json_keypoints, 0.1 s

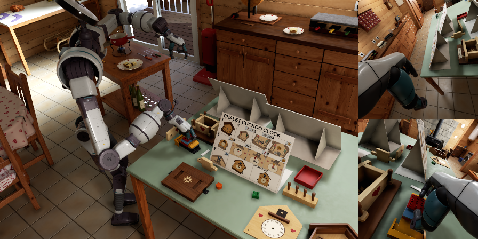R 550 -259 68, 18 8 -98, 59 -80 5, 25, tips 24 27 133, 25 88 136, 9 56 79. L 578 301 351, 0 -1 -100, -97 26 0, 46, tips 21 -12 153, 21 -104 154, 8 -54 93. Base. Camera 446 -1797 1295, 3 82 -58, 99 -10 -9
{"right": {"points": [528.7, -267.9, 185.8, 537.1, -240.7, 67.1, 563.7, -276.9, 69.2], "thumb": [24.1, 26.9, 133.2], "index": [24.9, 88.5, 135.6], "middle": [9.0, 56.2, 79.0]}, "left": {"points": [577.5, 301.8, 471.4, 545.6, 309.3, 351.3, 609.7, 292.3, 351.5], "thumb": [20.9, -12.4, 153.2], "index": [21.2, -103.8, 154.4], "middle": [8.4, -54.3, 93.0]}, "base": [0.0, 0.0, 0.000]}

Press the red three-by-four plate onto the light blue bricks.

{"right": {"points": [528.7, -268.8, 182.6, 541.3, -247.9, 64.2, 558.8, -271.7, 65.5], "thumb": [23.7, 31.6, 131.7], "index": [25.5, 81.0, 133.6], "middle": [9.0, 56.2, 78.9]}, "left": {"points": [578.4, 301.3, 471.4, 546.5, 308.9, 351.3, 610.5, 291.9, 351.5], "thumb": [20.9, -12.6, 153.2], "index": [21.2, -103.6, 154.4], "middle": [8.4, -54.3, 93.1]}}
